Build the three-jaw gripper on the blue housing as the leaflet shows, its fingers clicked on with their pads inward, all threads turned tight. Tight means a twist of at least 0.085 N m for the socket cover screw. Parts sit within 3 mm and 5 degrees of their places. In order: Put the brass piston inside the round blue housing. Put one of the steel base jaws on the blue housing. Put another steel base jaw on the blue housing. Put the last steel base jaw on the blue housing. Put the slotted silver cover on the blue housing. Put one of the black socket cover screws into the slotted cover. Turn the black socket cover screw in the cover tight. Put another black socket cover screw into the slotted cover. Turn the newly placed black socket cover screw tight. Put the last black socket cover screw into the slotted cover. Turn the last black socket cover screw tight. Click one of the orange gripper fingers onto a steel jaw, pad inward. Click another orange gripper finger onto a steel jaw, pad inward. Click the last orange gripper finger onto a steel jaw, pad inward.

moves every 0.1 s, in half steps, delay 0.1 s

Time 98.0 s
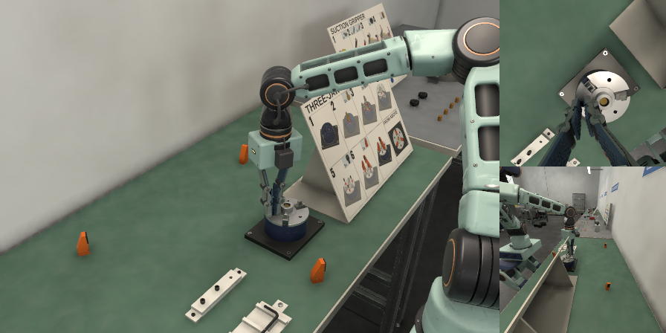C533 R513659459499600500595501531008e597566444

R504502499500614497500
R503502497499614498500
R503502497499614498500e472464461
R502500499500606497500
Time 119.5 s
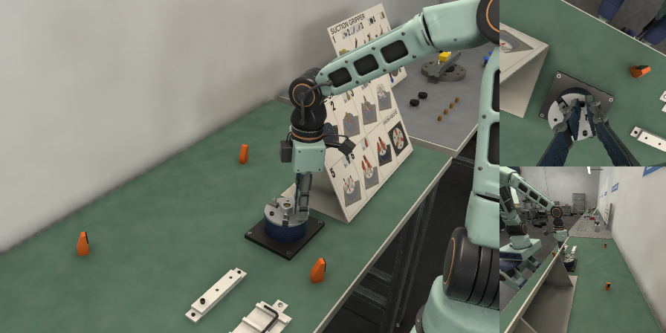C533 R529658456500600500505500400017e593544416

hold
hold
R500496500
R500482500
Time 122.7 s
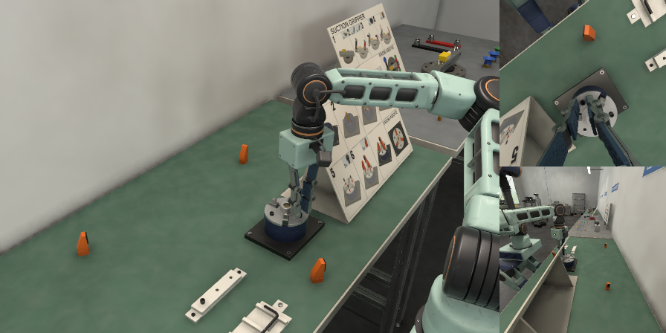C533 R529657456500600500416500445016e615599458

R500502500500502500484
hold
hold
hold
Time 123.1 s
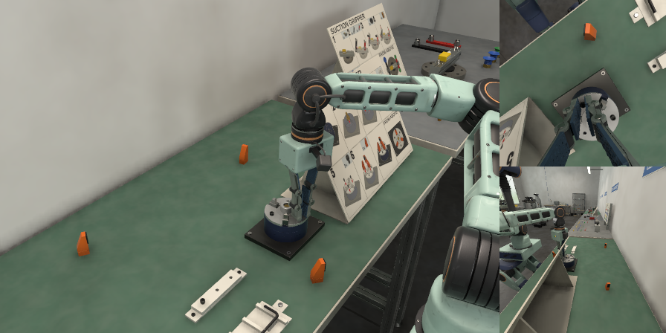C533 R529659456500600500416500445009e616600458

hold
hold
R500500500500526500500
R500500500500572500500
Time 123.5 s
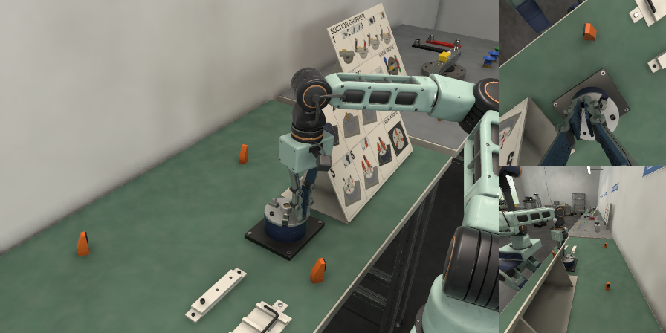C533 R529658456500600500415500448008e616599458

R500500500500604500500e505462485
R500500500500612500500
R500502500500614500500
R500502500499614498500e497454479
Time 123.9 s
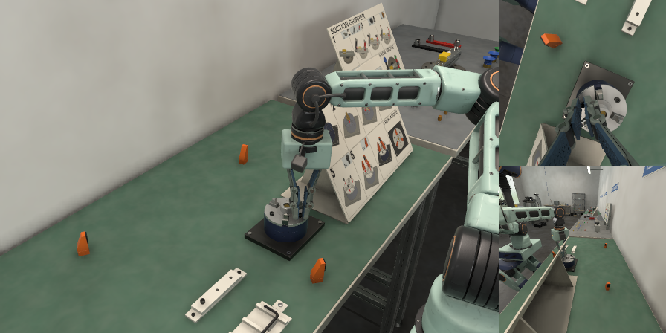C533 R528658456499600500401499511008e616592455

R503502500499614498500
R503502500499614498500e496452474
R503502500500614497500
R502502499500614497500e488446471
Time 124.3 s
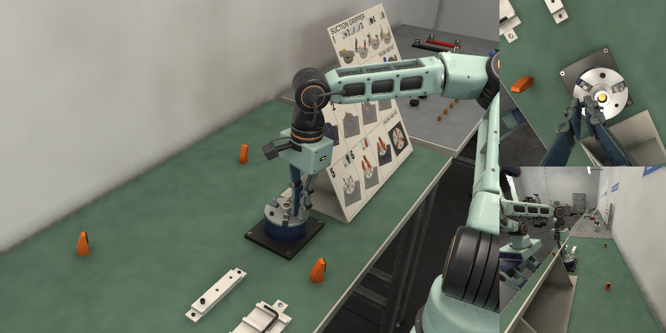C533 R528658456499600500454500589008e615578448

R503502497499614498500
R503502497499616498500
R503502497499614498500e482448463
R503502497499614498500
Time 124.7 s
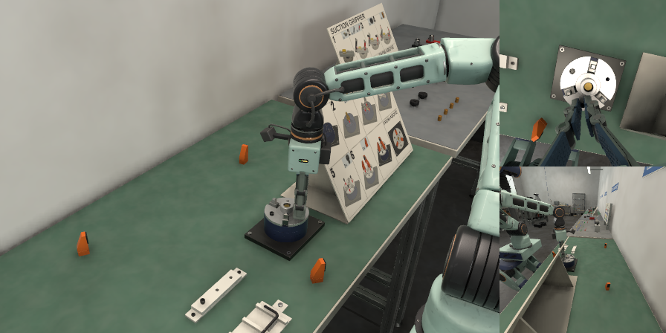C533 R528658456499600500538500592008e612567441

R503502497499614498500
R502502496499616498500
R502502496499616498500e468454456
R502502496499614498500
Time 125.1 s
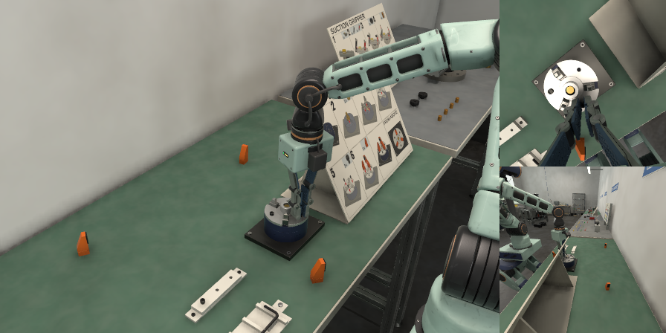C533 R528658457499600501592501540008e608558433

R502502496497614500500
R502502496497614500500
R499502496499612498500
R499502496499612498500e472480474
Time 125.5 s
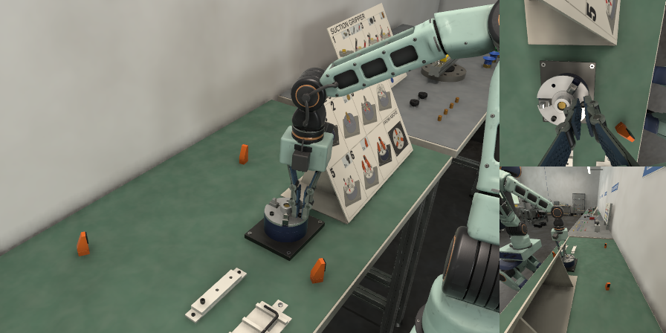C533 R529659457499600500589501455008e600549423

R499502496499614498500e480488483
R500502497497612500500
R499502498498588501500
R499502498500542500500
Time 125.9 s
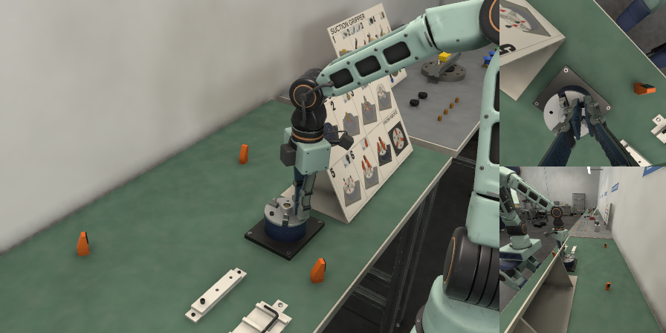C533 R529659456500600500524500403008e594544416

hold
hold
R500500500500500500500
hold
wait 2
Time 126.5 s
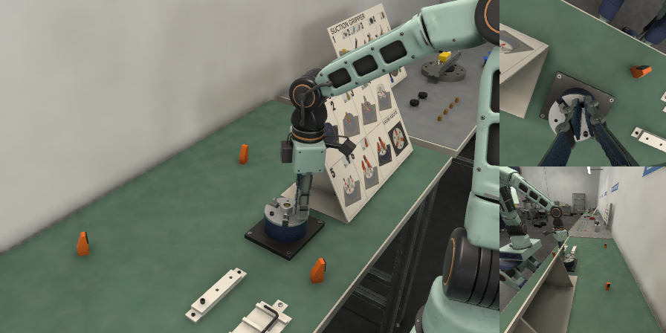C533 R529659456500600500505500400008e592543414

R500500500500500500510
R500500500500500500505
hold
hold
R500500500
